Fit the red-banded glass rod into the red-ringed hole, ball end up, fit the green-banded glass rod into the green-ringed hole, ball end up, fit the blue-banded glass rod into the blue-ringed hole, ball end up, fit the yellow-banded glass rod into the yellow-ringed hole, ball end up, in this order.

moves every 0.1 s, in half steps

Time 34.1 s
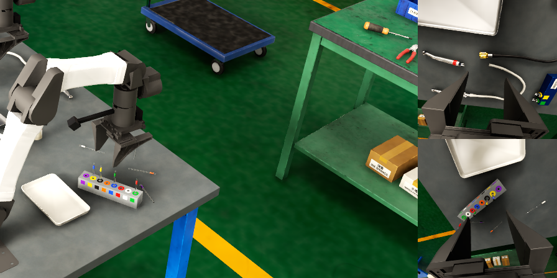C537 R471767575497600498433499574075 L372769684500600498433501574075

R500500500500500500460
R506500496505496498460
R517500492511490494460
R526498485518482488472
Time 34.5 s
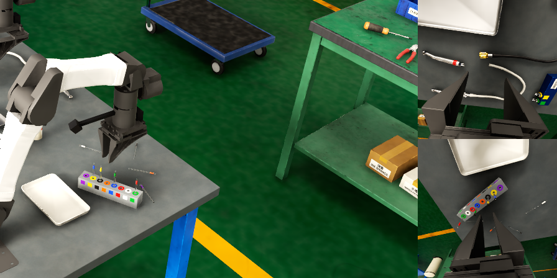C537 R472768574499600502430498571013 L372769684500600498433501574075

R534496482523478486500
R537494481526476485500
R536494483526476485500
R536496483524476484500
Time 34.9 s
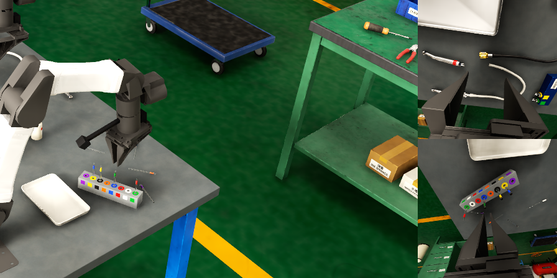C537 R479768571506598517419495559012 L372769684500600498433501574075

R536496483524476484500
R536498483524476484500
R535496480526476485500
R535496480524476484500
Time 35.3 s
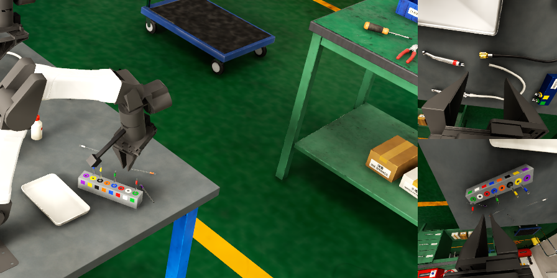C537 R485768568511594533411494545012 L372769684500600498433501574075

R537496481525474482500
R532496486522476485500
R527496488521480487500
R517494490515488491500
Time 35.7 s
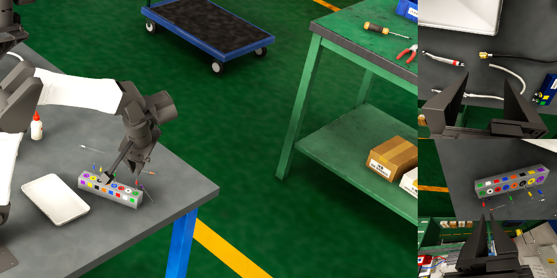C537 R491768566512589544406497533012 L372769684500600498433501574075

hold
hold
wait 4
R500506504501498494500
R501520509499500491500
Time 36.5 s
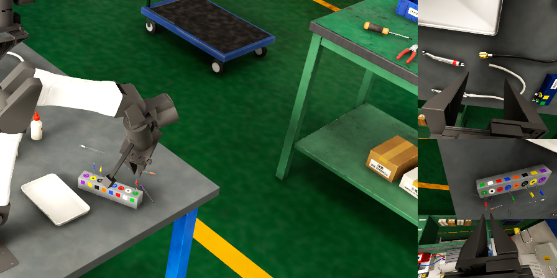C537 R492769565512587547405497531012 L372769684500600498433501574075

R501544507
R499558508499500497500
R498554506500498500500
R499542502
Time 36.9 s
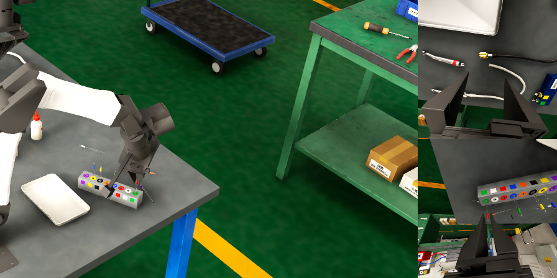C537 R492776566515587547405500531012 L372769684500600498433501574075

R497530501
hold
hold
hold
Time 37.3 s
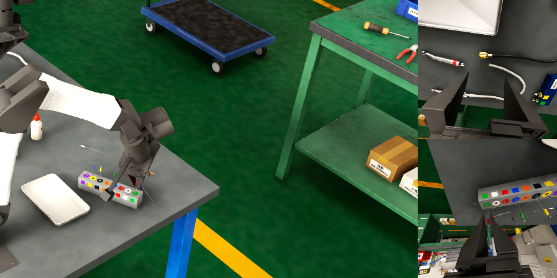C537 R492779566516587547405501531012 L372769684500600498433501574075

R496514500499498502488
hold
hold
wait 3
R500488504500500500500
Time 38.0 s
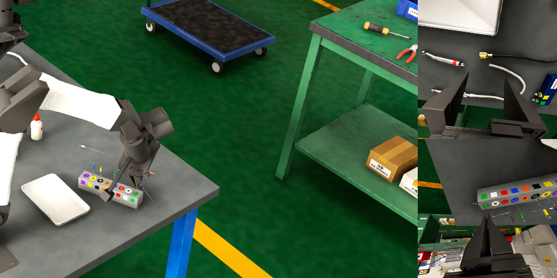C537 R492779566515587547405500531003 L372769684500600498433501574075

R501464507501500498500
R503444508
R504436506
R502434505504498495500
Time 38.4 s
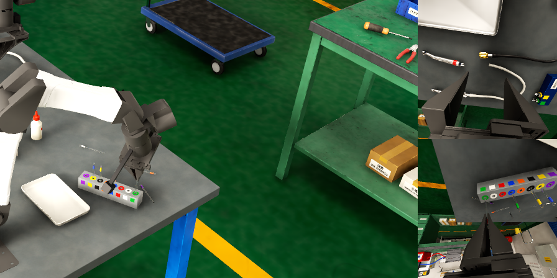C537 R492773567515587547405499531003 L372769684500600498433501574075

R496440505505496493500
R482458507502498494500
R467480510
R455492513
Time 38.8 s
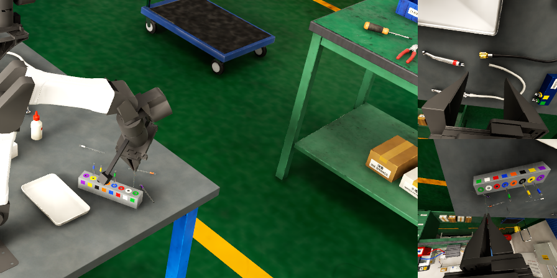C537 R489767568516586548405501530003 L372769684500600498433501574075

R451502514500500500500
R463510510
R477514508
hold
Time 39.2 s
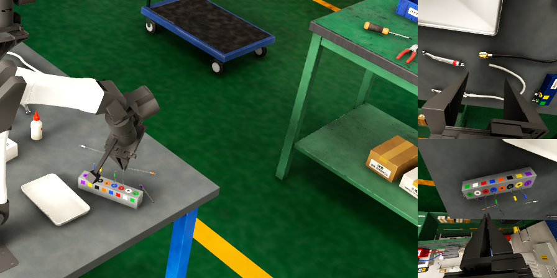C537 R483769570515587548405500530003 L372769684500600498433501574075

R495502502
hold
hold
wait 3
R497500501
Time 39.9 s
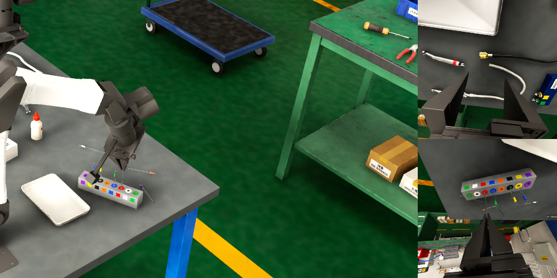C537 R483770570515587548405500530003 L372769684500600498433501574075

R497504503500500500500
R496506505502498501500
R496510505
R497516503501500503500
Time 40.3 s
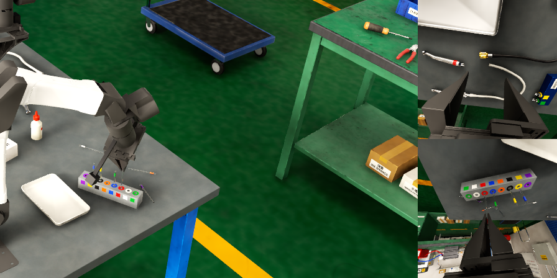C537 R482770570515586548404500529003 L372769684500600498433501574075

R497518503
R497518501
R498520499499500502500
R497524501
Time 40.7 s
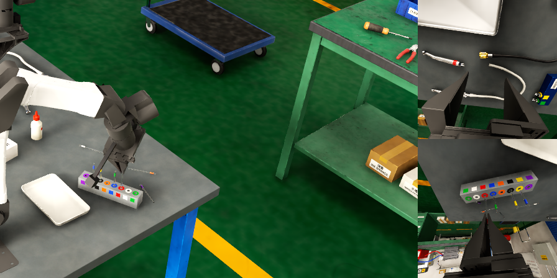C537 R482772570515586548405500530003 L372769684500600498433501574075

R500524500
R498524499
R497522501
R498522499
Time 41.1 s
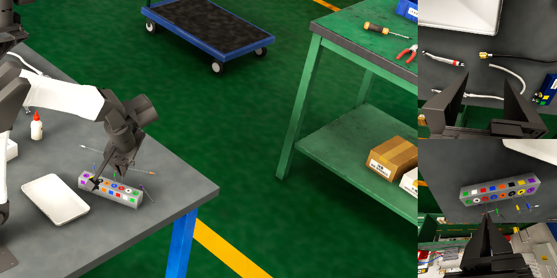C537 R483775570515586548405500530003 L372769684500600498433501574075

R497522501
R498522499
R498522499
R496522500
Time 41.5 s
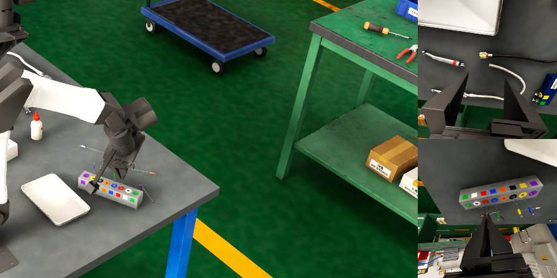C537 R482777570515586548405500530003 L372769684500600498433501574075

R496522500
R498522499
R496522498
R496520500
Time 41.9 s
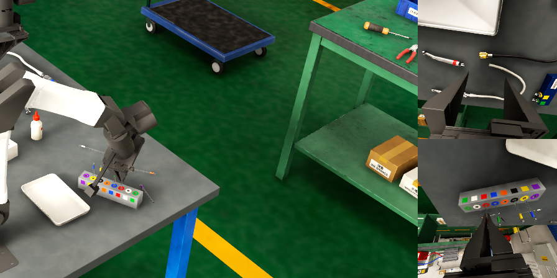C537 R482779570515586548405500530003 L372769684500600498433501574075

hold
hold
R496512498498500504510
hold
R496510500
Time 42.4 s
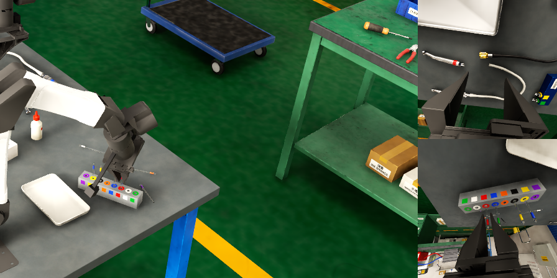C537 R482780569515587548405500530013 L372769684500600498433501574075

R497504501499500502500
R500482500500500500500
R504454502502500496500
R504434502
R504426502
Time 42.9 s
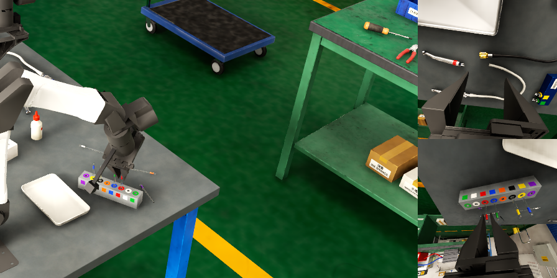C537 R482775569514587548405499530013 L372769684500600498433501574075

R489446506501500498500
R478470506498502499500
R474488510496500498500
R478492515
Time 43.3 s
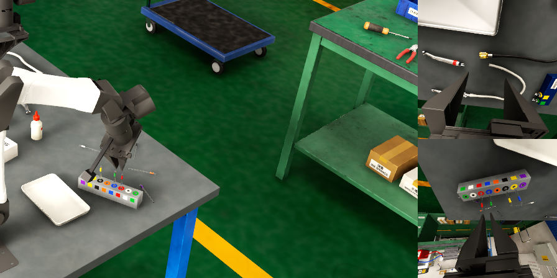C537 R480769571515587547405500530013 L372769684500600498433501574075

R483498508
hold
hold
R496500500
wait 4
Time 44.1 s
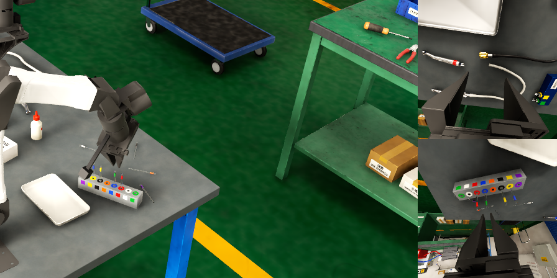C537 R478769572515587547404500530013 L372769684500600498433501574075

R496518498
R497538497499500502500
R495550496
R497552501
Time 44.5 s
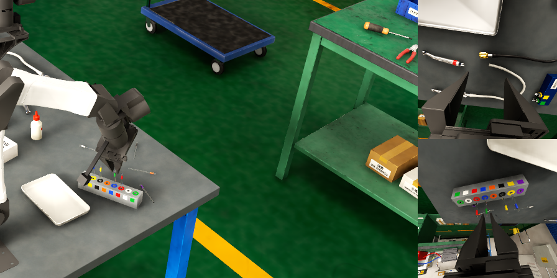C537 R478775571515587547405500530013 L372769684500600498433501574075

R499550502
R498542499
R496528500
hold
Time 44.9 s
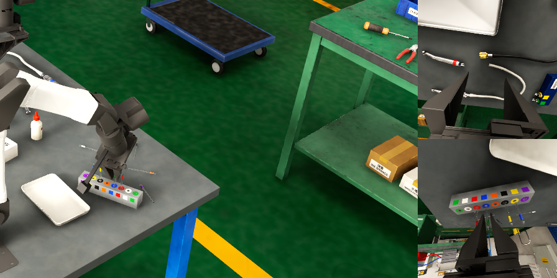C537 R478780571515587547404500530013 L372769684500600498433501574075

hold
R498510499
R498510499499500502487
hold
hold
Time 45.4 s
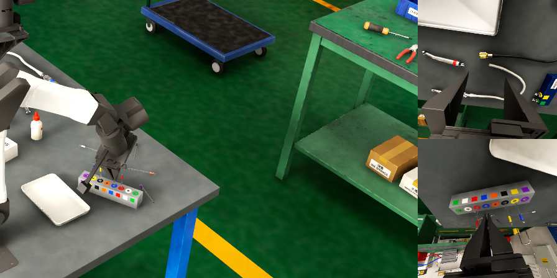C537 R478780571515587547405500530003 L372769684500600498433501574075

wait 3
R500486504500498500500
R501462507501498498500
R504446506
R502438505
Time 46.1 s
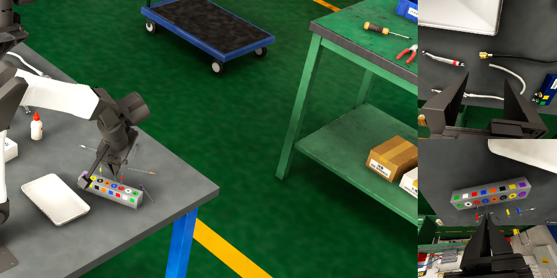C537 R478775572514588546404500529003 L372769684500600498433501574075

R505440498504500495500
R508446491505500498500
R515464476504500500500
R527480464502500501500
